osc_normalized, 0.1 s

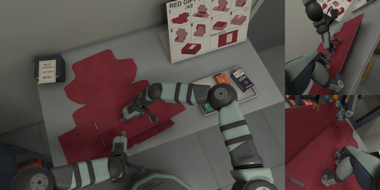R 505 -48 4, -1 -17 -98, 13 98 -17, 27, tips 13 12 91, 13 67 90, 5 37 62, -9 34 55. L 398 44 63, 7 -4 -100, -91 41 -8, 28, tips 14 -11 91, 13 -66 92, 5 -37 62, -9 -34 56. Base. Camera 239 54 1038, 31 -17 -93, -44 -90 2

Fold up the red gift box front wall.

[-0.001, 0.002, 0.000, 0.000, 0.000, 0.000, 0.17, 0.000, 0.000, 0.000, 0.000, 0.000, 0.000, 0.000, 0.000, 0.000, 0.000, 0.000, 0.000, 0.072, -0.002, 0.017, -0.002, -0.004, -0.034, 0.40, 0.000, 0.000, 0.000, 0.000, 0.000, 0.000, 0.000, 0.000, 0.000, 0.000, 0.000, 0.000, 0.000, 0.000, 0.000]
